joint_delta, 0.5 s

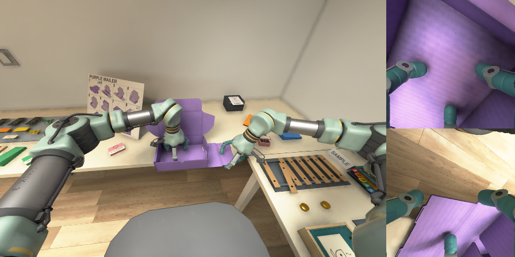R joints 88 59 -99 112 -101 73 120, 448 -221 12, 1 39 -92, 4 92 39, 75, tips 0 -45 147, 39 23 147, -39 23 146. L joints 86 15 -91 87 -127 106 97, 515 21 18, 0 -1 -100, 53 85 -1, 69, tips 0 42 146, 37 -20 146, -38 -22 147. Torso joints 266. Base. Head -7 40. Camera 108 -12 511, 76 -9 -65, -12 -99 0

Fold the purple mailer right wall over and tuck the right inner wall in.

R576460519521514569551499t500501500i500500500m500500500 L488498492500489493507502t500499501i504496502m500501501 T504 B500500500
